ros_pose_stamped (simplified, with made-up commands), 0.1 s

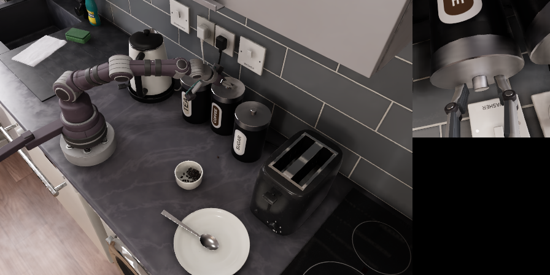R 229 395 1100, -2 73 -68, -100 -3 0, 34. Camera 779 -236 1780, -47 47 -75, 68 73 2
pose: {position: {x: 0.2289, y: 0.3952, z: 1.0997}, orientation: {x: -0.660, y: 0.637, z: 0.287, w: 0.278}}
gripper: {position: 0.0339}

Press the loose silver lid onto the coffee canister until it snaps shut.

pose: {position: {x: 0.2286, y: 0.3900, z: 1.1152}, orientation: {x: -0.660, y: 0.637, z: 0.287, w: 0.278}}
